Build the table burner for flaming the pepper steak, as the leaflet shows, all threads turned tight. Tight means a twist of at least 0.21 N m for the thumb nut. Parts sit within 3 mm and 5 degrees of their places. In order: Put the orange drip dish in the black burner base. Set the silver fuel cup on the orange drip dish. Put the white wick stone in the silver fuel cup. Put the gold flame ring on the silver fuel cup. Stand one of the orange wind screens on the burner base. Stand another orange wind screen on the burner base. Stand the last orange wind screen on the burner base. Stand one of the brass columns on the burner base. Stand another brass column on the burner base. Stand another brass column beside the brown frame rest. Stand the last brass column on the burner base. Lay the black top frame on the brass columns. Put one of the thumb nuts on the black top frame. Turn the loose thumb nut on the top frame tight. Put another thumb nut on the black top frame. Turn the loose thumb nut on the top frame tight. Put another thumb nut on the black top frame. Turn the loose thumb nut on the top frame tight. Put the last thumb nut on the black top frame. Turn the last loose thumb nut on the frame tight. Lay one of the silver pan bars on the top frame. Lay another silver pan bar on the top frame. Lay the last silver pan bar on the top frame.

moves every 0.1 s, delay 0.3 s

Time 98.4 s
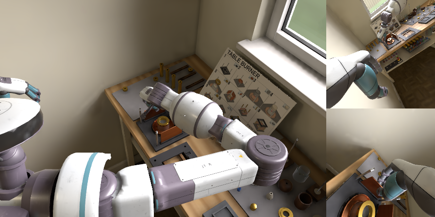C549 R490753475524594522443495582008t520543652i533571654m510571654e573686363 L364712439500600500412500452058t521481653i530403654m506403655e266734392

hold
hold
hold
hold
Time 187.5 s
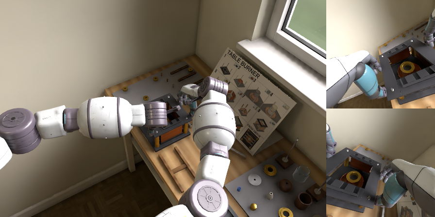C549 R527747466493600499462498592058t521519653i534597654m509597655e526697334 L479746440500600504560504420058t520481653i530403654m506403655e384687391

Ri504496500
hold
R490501498500497501500 L505499503
R490501499500496501500 L506499503500497499500i502500501
Lt518498501
Rt510497501 L505498503
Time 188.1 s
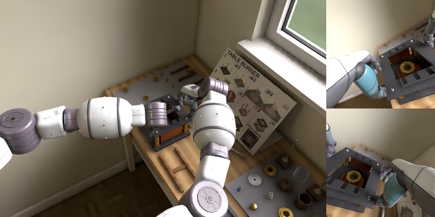C549 R527747466493600500462497592058t521519653i534597654m509597655e526697334 L479746440500600504560504420058t521481653i530403654m506403655e383687391

L504497503
R490499496500499501500 L503497503501500499500
R491499495500500501500i504497500 L503497504501501499500
R492500495500501501500 L503497505500501499500t518498499i502500499
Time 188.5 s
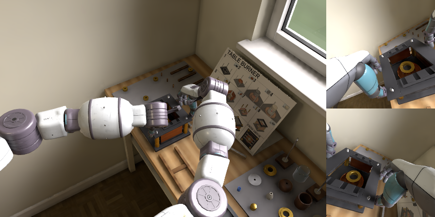C549 R527747467493600499460498592058t521518653i534597655m509597655e526697334 L480747440500600504561503421058t520481654i530403655m506403655e384688391

Lt517498499
Rt510497500i503497500
R490500497500498502500t510497500 Li502499500
R490500498500497502500 L505496503501498500500
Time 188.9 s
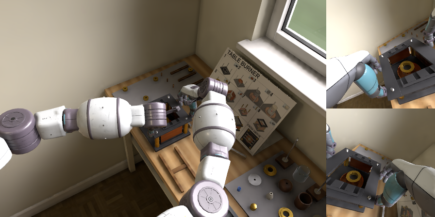C549 R527747466493600500463498593058t521519654i534597655m509597655e527697333 L479747440500600504559503419058t521482654i530403654m506403655e383688392

Ri503496500
R490500498500497501500 L505497503501498499500
hold
Rt509497500 Lt516498500
